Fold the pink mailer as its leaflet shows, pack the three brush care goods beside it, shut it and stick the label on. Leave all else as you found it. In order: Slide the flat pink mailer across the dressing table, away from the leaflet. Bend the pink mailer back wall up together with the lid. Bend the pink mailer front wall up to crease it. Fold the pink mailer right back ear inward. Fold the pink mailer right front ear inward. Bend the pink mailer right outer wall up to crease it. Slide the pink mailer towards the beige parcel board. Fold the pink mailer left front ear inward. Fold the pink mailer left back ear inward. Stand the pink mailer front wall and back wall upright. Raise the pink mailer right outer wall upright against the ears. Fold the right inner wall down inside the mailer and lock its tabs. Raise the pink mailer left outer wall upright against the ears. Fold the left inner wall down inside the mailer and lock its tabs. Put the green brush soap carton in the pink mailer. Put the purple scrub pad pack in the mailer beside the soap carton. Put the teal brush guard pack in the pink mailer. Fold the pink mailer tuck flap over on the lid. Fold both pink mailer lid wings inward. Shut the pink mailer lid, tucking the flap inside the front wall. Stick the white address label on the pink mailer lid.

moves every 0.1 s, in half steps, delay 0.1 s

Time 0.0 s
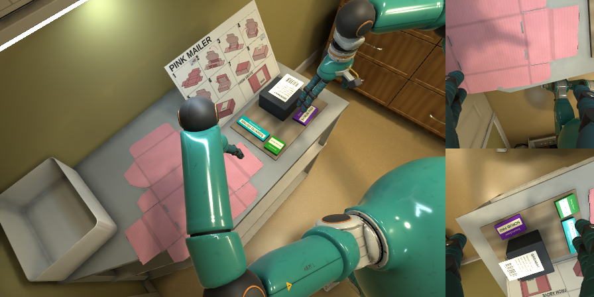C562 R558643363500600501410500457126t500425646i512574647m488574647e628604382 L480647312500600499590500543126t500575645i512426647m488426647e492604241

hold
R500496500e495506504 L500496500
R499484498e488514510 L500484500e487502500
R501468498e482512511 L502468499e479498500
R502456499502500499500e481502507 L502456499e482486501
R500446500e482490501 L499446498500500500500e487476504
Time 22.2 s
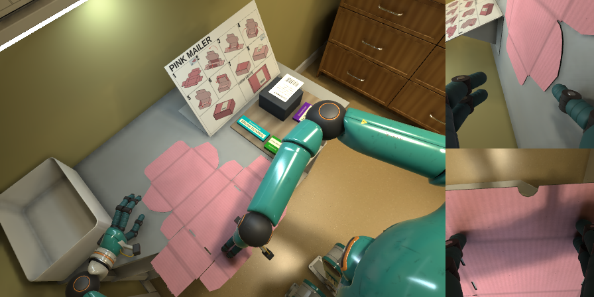C562 R494693277487598512428499431126t500425645i512574646m488574646e547624329 L412679296526536590491593465078t500548645i512453646m488453646e455658194

R502508499 L527512540506506498500
L538502539501506502500
L539502537498506501500
L538500539500506500500
R500500500 L536500536500504500500
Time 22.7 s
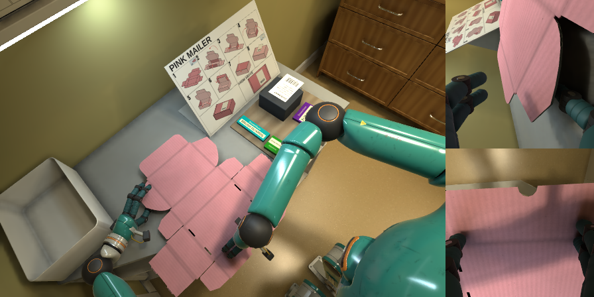C562 R494695277487598512428499431126t500425645i512574646m488574646e547625329 L420682307532531590490595471078t500548645i512453646m488453646e458663206

R498486501 L523500523
R495470503m500499501 L507500507e497496499
R491472508504500507500
R488480515512502514500
R483488528523502523500
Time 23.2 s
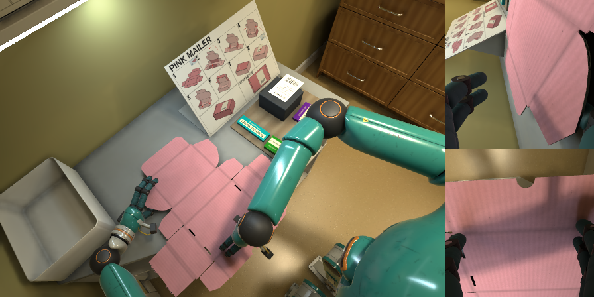C562 R493690278484598514428498431126t500425645i512574646m488574647e547623329 L423682310533531589489595471078t500548645i512453646m488453646e458663206

R476494540531502532500
R471498543534502537500m500500499e494478492
R470500542533500535500e492484488
R475502531525500527500e494494492
R483506521516500516500m500501500e496502493
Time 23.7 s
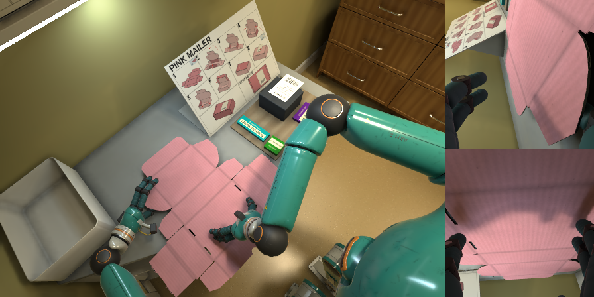C562 R485688289457581540428496431126t500425645i512574646m488573647e546618328 L423682310533531589489595471078t500548645i512453646m488453646e458664206

R488514515507500507500e498508497 Lt500501500
R491522511e499514498
R493528507e499518498
R494532506e498520497
R498524504500500500500
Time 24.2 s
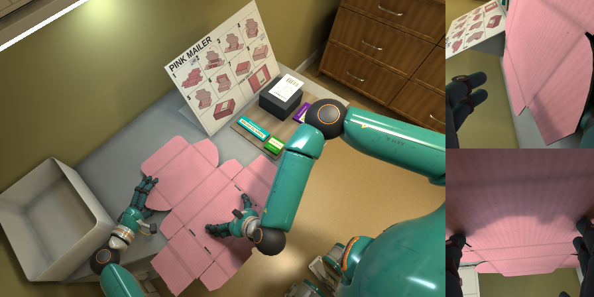C562 R482692293453577544428495431126t500424645i512575646m488574647e545620327 L423682310533531589489595471080t500550645i512453646m488453646e457663206

Ri500499501
Rt500502501 Lt500499500
Ri500498501
Ri500498501
Rt500503502 Lt500498500
hold
Ri500498502 L497502502
hold
Rt500504501i500497502 Lt500498501
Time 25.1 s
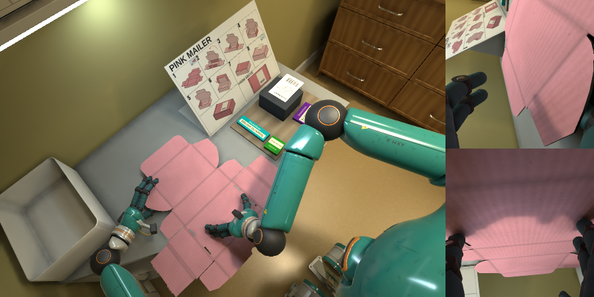C562 R482692292453576544428495431126t500424645i512575646m488574647e545620327 L423682310533531589489595471079t500549645i512453646m488453646e457664206

Ri500497501
hold
L498488501510506501500
R499522503i500496501 L502466499532512501500t500499500
Rt500505502 L512446492543520507500
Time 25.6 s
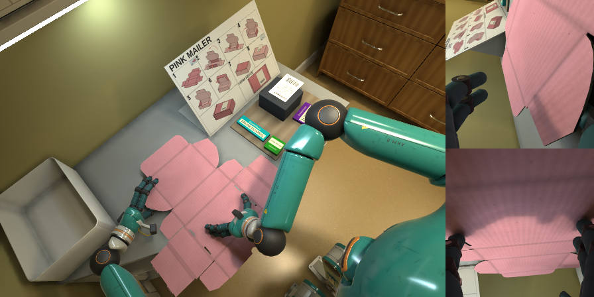C562 R482692293453576544428495431126t500424645i512575647m488574647e545620327 L423681310534528590489596474078t500548646i512453646m488453646e458664207

L525438481542528515500
L539432472539532527500
L551440461538534532500
Rt500507503 L559452451538536535500t500497500e501500483
Ri500496502 L565466442536538536500
